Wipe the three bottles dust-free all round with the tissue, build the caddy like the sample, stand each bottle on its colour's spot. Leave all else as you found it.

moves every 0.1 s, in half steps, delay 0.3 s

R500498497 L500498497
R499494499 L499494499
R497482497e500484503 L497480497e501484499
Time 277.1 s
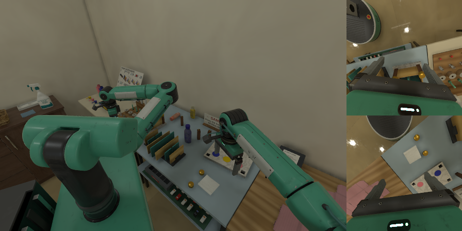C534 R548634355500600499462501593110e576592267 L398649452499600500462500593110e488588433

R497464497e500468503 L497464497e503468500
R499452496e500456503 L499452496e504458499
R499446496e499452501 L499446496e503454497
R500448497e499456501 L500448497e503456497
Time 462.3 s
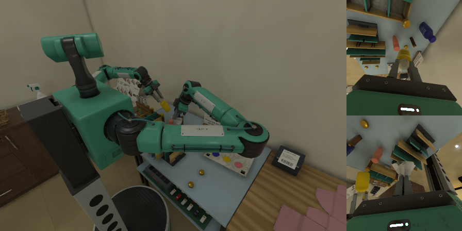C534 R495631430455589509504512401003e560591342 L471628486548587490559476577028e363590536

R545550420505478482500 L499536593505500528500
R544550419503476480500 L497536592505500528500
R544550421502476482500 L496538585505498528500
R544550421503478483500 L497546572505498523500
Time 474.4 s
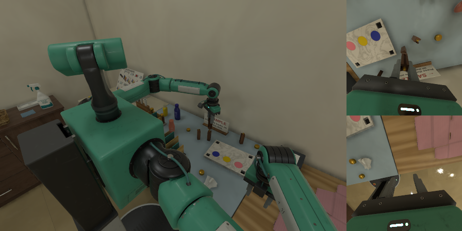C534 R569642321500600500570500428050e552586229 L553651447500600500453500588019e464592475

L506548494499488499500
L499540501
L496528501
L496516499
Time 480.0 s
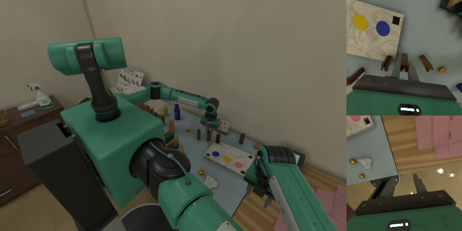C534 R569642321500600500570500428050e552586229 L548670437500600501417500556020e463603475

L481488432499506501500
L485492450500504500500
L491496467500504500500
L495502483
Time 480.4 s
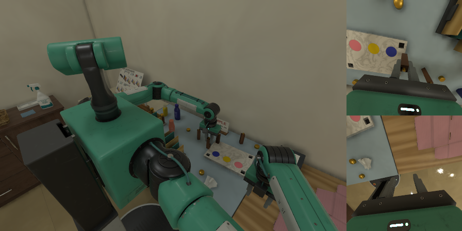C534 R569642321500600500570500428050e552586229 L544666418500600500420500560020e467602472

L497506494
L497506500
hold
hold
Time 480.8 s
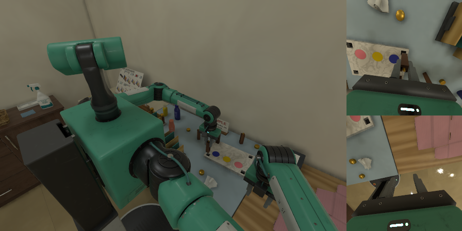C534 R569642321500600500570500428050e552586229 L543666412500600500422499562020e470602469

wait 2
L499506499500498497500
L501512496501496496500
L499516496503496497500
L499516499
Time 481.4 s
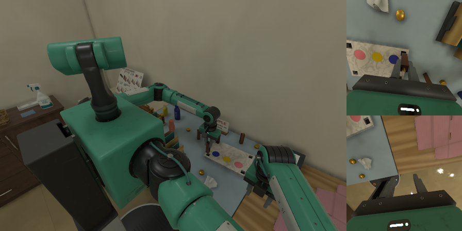C534 R569642321500600500570500428050e552586229 L543667412500600500422499562020e470603469

L497524500e500510497
L497530500e501512496
L497520500e500510497
Le503502497
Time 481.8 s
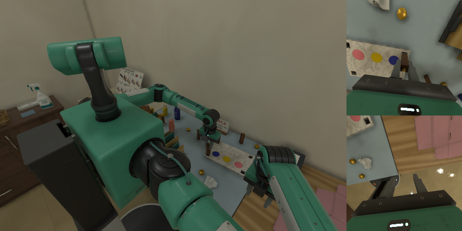C534 R569642321500600500570500428050e552586229 L543671411501600502420500560020e470605469

hold
hold
hold
hold
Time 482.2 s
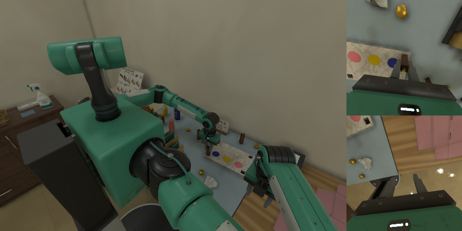C534 R569642321500600500570500428050e552586229 L543675411501600502420500560020e470606468

L497498500500500500519
hold
hold
hold
R491502522500496500496 L496478501
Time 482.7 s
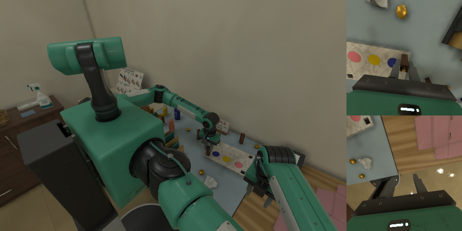C534 R569642321500600500570500428050e552586229 L543675411501600502420500560034e470606468

R479508565500488500500 L493440504
R472512597500480500496 L476428521
R469512606500478500500 L450448546
R469512603500480500496 L428468567
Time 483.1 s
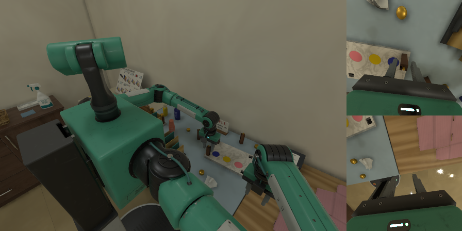C534 R568643325500600500571500430046e554586231 L543672411501600502420500560039e470605468

R467512601500480500500 L417476572e418480560
R467512601501480499500e570524624 L417480572
R470512601501482499500e560520625 L420482572
R472514600500480500500e549518628 L418482574
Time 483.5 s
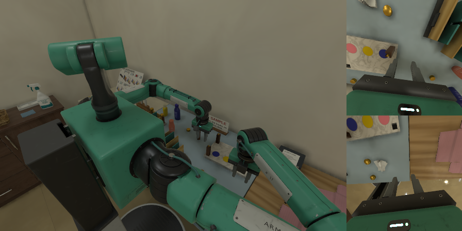C534 R561646348500600500582500442038e576591253 L531661422502600502420500560039e460600478

R470514601500480500500e539520626 L418482574
R469510603501480499500 L418480574
R470512601501480499500 L418480574
R470512601500480500500 L418480574
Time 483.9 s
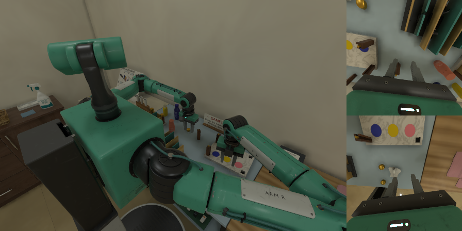C534 R555650370500600499589500455038e589596280 L514657439502600502420500560039e439595489

R469512600501480501500 L418482574
R470512601503480500500 L418482574
R472514600501480499500e487508610 L420480572e394486500
R472514600501480499500e481504607 L420480572e397484491
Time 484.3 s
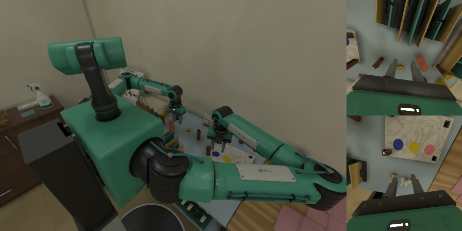C534 R549653393500600499595500470038e593600308 L496653455502600502420501560039e415593495

R472512600501480499500 L421480574e401492487
R472512600501480501500 L420482572e406492483
R472512600501480501500 L420482572
R473514599501480499500 L428490567
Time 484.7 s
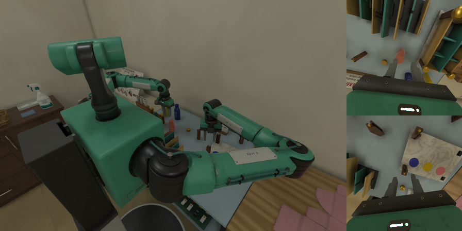C534 R542656416500600499599500485038e591602333 L478649472502600502420501560039e390590495

R474514600501480499500 L441506554
R477514589503482500500 L461512535
R483514569503486500500 L484506512
R492512541
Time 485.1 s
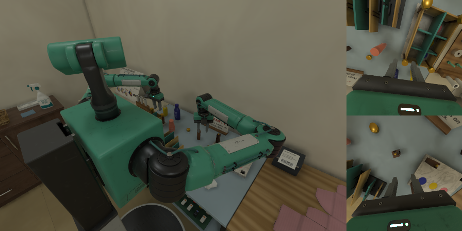C534 R535659438500600499600500500038e583604354 L462647488502600501420501560039e369589490

R498508513
R500504500
R500500497500498500500
R500498497500498500500 L499498499
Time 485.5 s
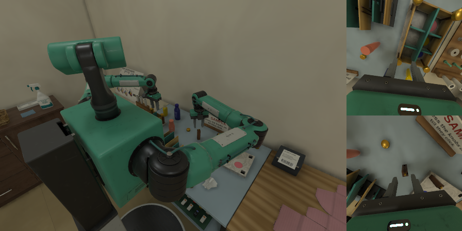C534 R532663452500600499600500508038e574605368 L458649491502600502420500560039e364590488

hold
hold
hold
hold
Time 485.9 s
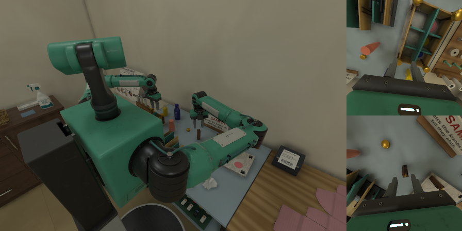C534 R532663452500600500600500509038e574605368 L458649491502600502420500560039e364590488

R503498494 L503496494
hold
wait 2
R501530499
R504560499501502501500
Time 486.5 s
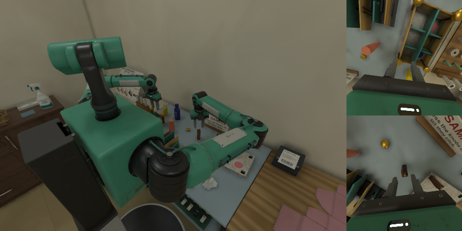C534 R532663452500600500600500509038e574605368 L458649491502600502420500560039e364590489

R504558499
R503536497
R500518497 L500498497
R500506497 L500498497
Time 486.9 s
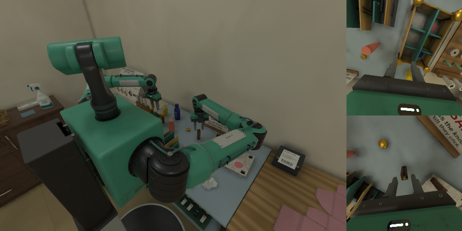C534 R533670452500600500600500509038e574609367 L458649491502600502420500560039e364590489

hold
R500498497501500499462
hold
hold
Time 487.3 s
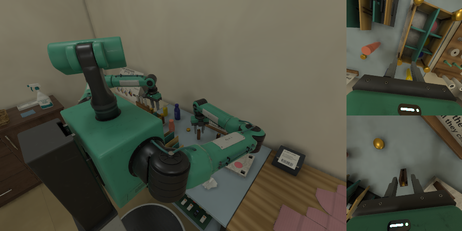C534 R533675452500600500600500508038e573612367 L458649491502600502420500560039e364590489

hold
hold
hold
R512476480500496500500
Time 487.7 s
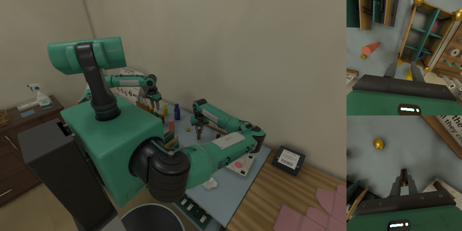C534 R533675452500600501600500508019e573612367 L458649491502600502420500560039e364590489

R526456461500488500500
R543462436500480500500
R554482417500474500500
R559490412499472501500
R559492412499472501500
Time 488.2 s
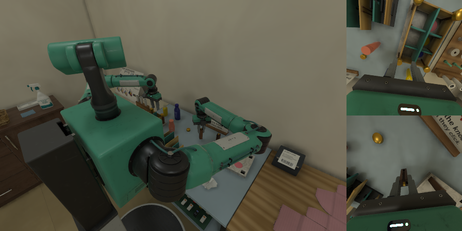C534 R537670447500600501599500515019e577609363 L458649491502600502420500560039e364590489

R558492413500472500500
R557490412499472499500
R558490410499472499500
R559492412500472500500
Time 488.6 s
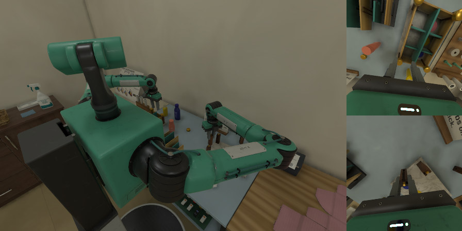C534 R550668428500600501594500535019e587606344 L459649491502600502420500560039e364590489

R559492412500472500500
R559492412499474499500
R559492415499474499500e503478408
R558492416500472500500
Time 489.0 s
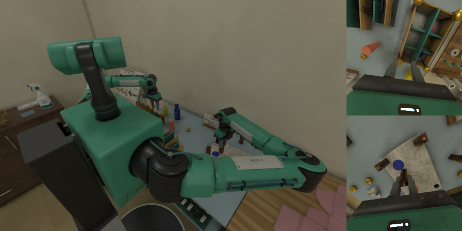C534 R563666409500600501584500555019e592603322 L458649491502600502420500560039e364590489

R554490420500474500500
R545492429500478500500
R535496447499484499500
R523500464499488499500
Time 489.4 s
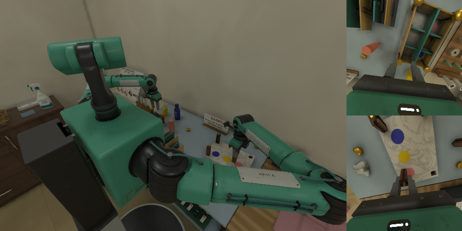C534 R577665390500600501571499571019e593599300 L459649491502600502420500560039e364590489

R512504480
R504506493500498500500
R500504500
R497502500
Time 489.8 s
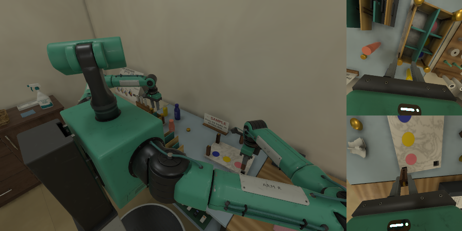C534 R584664380500600501562499579019e591598287 L459649491502600502420500560039e364590489

hold
hold
hold
hold
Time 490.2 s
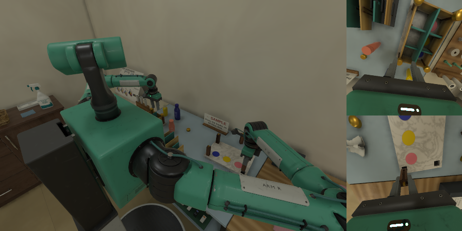C534 R584666380500600501562499579019e591598286 L459649491501600502420500560039e364590489

hold
R497500500
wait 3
R501508501499500501500
R504518501
R503520500
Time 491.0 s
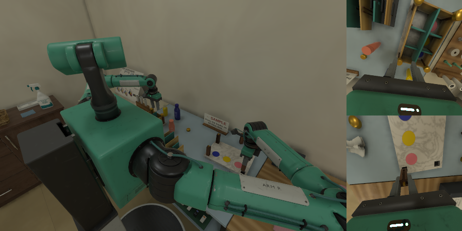C534 R584666380500600501562499579019e591598287 L459649491502600502420500560039e364590489

R499518499
R499522499
R499528499
R499522499
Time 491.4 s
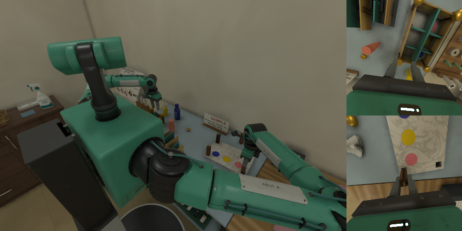C534 R584670380499600500562501579019e591600288 L459649491501600502420500560039e364590489

hold
hold
R499500499500500500519
hold
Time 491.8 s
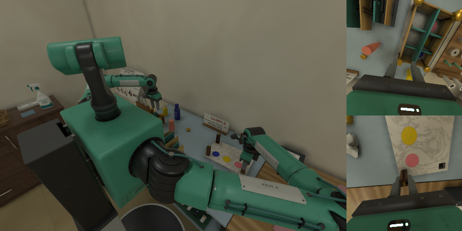C534 R584674380499600499562501579019e591601288 L459648491502600502420500560039e364590489

hold
R500498500
R499478501 L484494510
R500442503500498500500 L463490531
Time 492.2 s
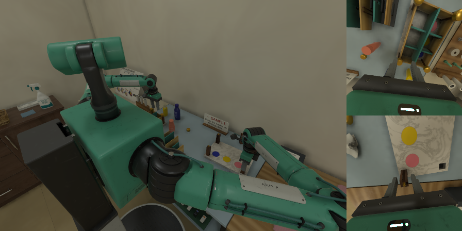C534 R584674380499600499562501579038e591601288 L459649491501600502420500560039e364590489

R507430524500492500500e508472523 L447486546
R516454557500482500500 L443484550
R526478584500474500500 L451494547
R530490597500472500500 L464512535
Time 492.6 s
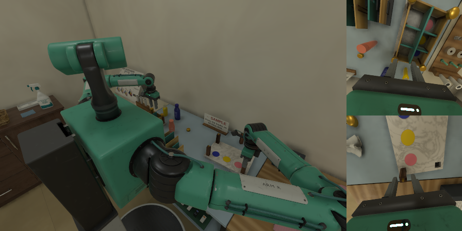C534 R585667381499600499560501580038e591600288 L454647495501600502420500560039e361590487

R531494598501470499500 L479518518
R531494598501470499500 L490508504
R530492597501470499500 L496498499500500500500
R531492598501470499500
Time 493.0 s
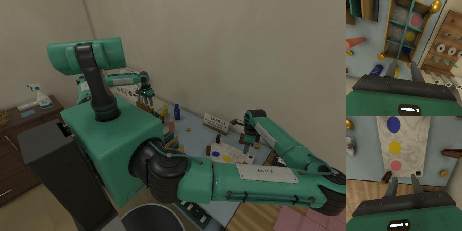C534 R590662400499600499544501590038e593598304 L444648505502600502420500560039e353590483

R531494598501470499500 L500498497
R531494598501470499500
R527500582501474499500
R518512553501482499500
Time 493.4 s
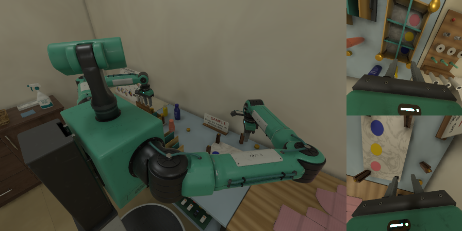C534 R597661422499600499522501597038e592598326 L443649505502600501420500560039e352591482

R510518524
R504512504501498499500
R501506499
hold
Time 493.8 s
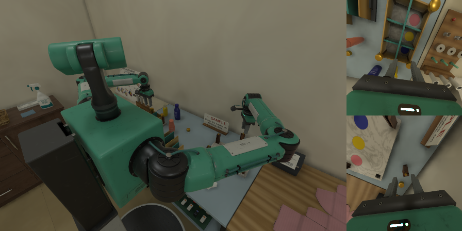C534 R602663438499600499506501600038e587599345 L443649505502600501420501560039e352591482

hold
hold
hold
hold
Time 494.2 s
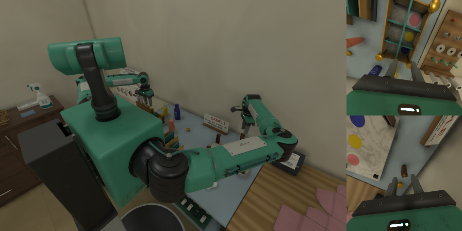C534 R602664439500600499505501600038e587600347 L443649505502600501420501560039e352591482

hold
R500498494
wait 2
R500498497
hold
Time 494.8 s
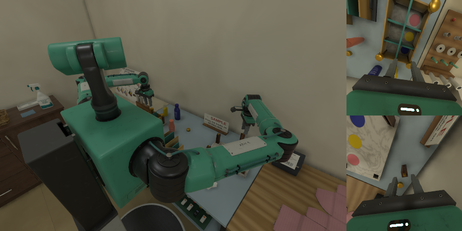C534 R602664439500600500505500600038e587600346 L443649505502600501420501560039e352591482

R500504497
R499530499501498499500
R496556499
R496554499
R499536499
R500518497
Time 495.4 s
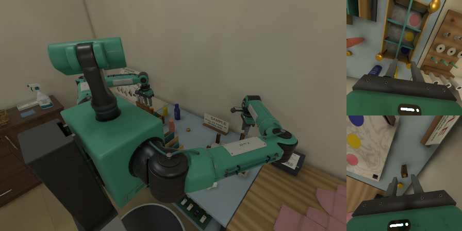C534 R602667439500600500505500600038e587601346 L443649505502600501420501560039e352591482

hold
hold
R500500497500498500462
R500500497
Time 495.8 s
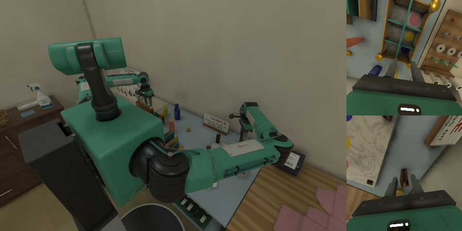C534 R602676439500600500504500600038e586606347 L443649505502600501420500560039e352591482

hold
hold
hold
hold
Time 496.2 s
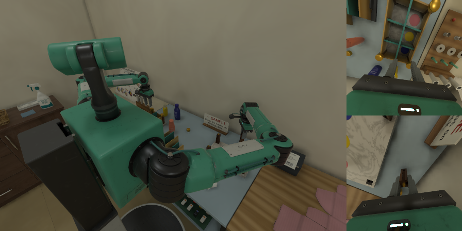C534 R602676439500600500504500600019e586606347 L443649505502600501420500560039e352591482

R500474472500480500500
R502452445500458500500
R506452417503436500500
R506468400500420500500e526476403
R504478398499420501500e520478411
R504482410499426501500
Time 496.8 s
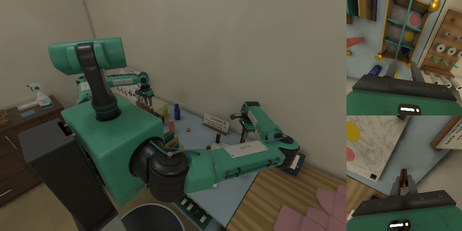C534 R602671433501600500488500599019e588603341 L443649505502600501420501560039e352591482

R503486428499440499500
R502490448499458499500
R502500470499478501500
R500506489
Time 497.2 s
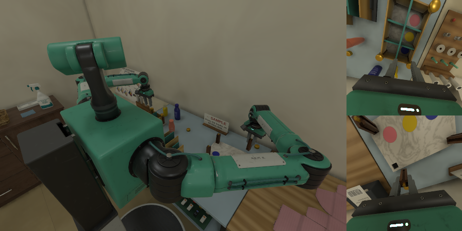C534 R603666413500600501435499576019e593599319 L443649505502600501420500560039e352590482

R500506497500498500500
R499504499
L499498499
R500498497
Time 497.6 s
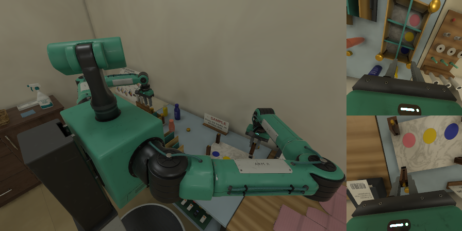C534 R604666406500600500421499562019e594598313 L443649505502600501420500560039e352590482

hold
hold
hold
hold
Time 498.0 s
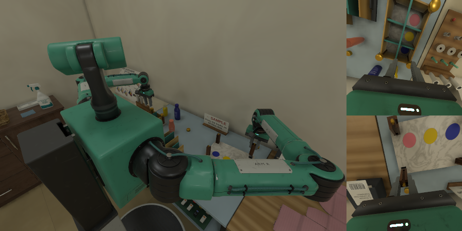C534 R604666406500600500421500561019e594598313 L443649505502600501420500560039e352590482

R499498499
R497498500
hold
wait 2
R501516499
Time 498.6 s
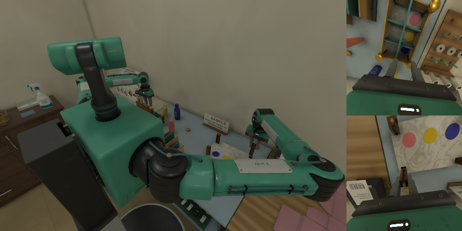C534 R604666406500600500421500561019e594598313 L443649505502600501420500560039e352590482

R501530499500502497500
R501530499
R500522497
R500520497
R499520499
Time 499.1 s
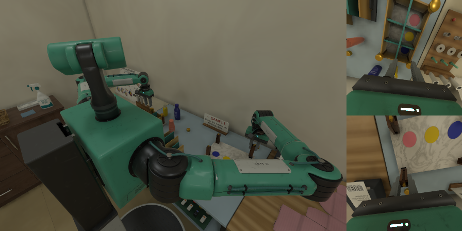C534 R604670406501600500421500562019e593600314 L443649505502600501420500560039e352590482

R499510499
hold
hold
R499502499501500501519
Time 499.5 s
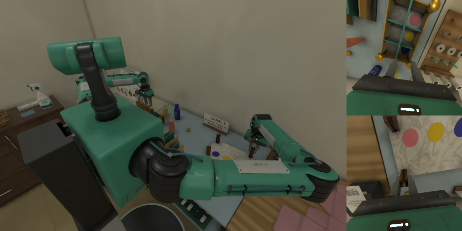C534 R604675406501600500421501562019e593602314 L443649505502600501420500560039e352590482

hold
hold
hold
R497476497
